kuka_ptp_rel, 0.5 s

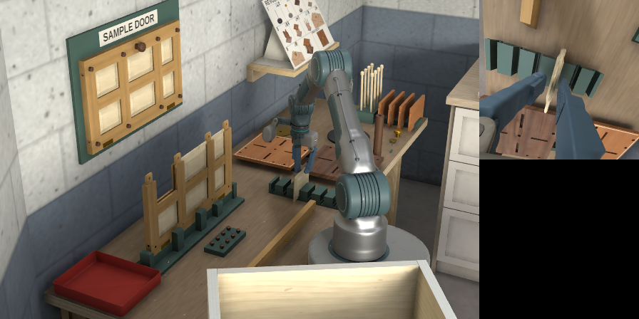R joints 51 44 89 0 47 41, 415 -476 108, -1 0 -100, 100 -2 -1, 23. Torso joints 136. Base. Camera -509 1792 1310, 41 -80 -43, -89 -45 0

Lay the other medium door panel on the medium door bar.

PTP_REL {A1 0.31, A2 2.81, A3 0.88, A4 0.53, A5 -4.15, A6 -0.69}
